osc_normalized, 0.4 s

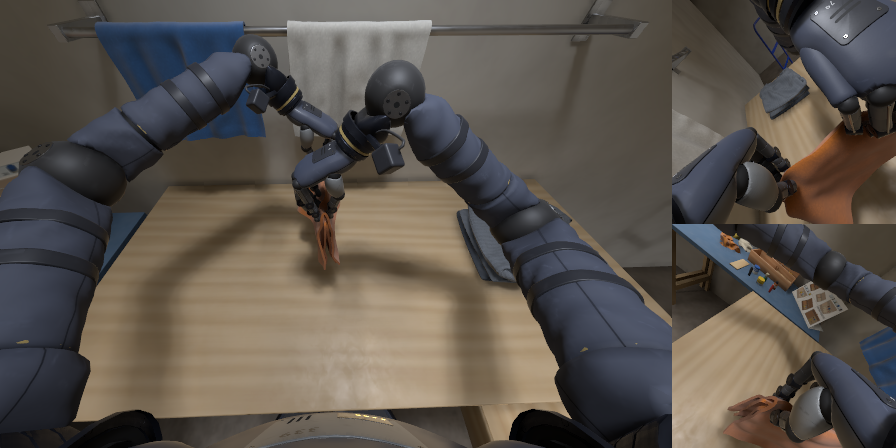R 418 31 1088, 0 0 -100, -1 100 0, 6, tips 14 29 125, 22 49 125, 8 50 126, -13 49 122, -28 49 109. L 572 32 1088, 0 0 -100, -1 100 0, 1, tips 15 -36 124, 21 -53 126, 2 -49 126, -13 -47 122, -27 -49 109. Base. Head 0 49. Camera 129 0 1388, 66 0 -75, 0 -100 0

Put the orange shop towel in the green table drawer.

[0.000, 0.000, 0.000, 0.000, 0.000, 0.000, 1.00, 0.000, 0.000, 0.000, 0.000, 0.000, 0.000, 0.000, 0.000, 0.000, 0.000, 0.000, 0.000, 0.000, 0.000, 0.000, 0.000, -0.004, 0.001, 0.000, 0.000, 0.000, 1.00, 0.000, 0.000, 0.000, 0.000, 0.000, 0.000, 0.000, 0.000, 0.000, 0.000, 0.000, 0.000, 0.000, 0.000, 0.000, 0.000, 0.000, -0.092, 0.000, 0.000]
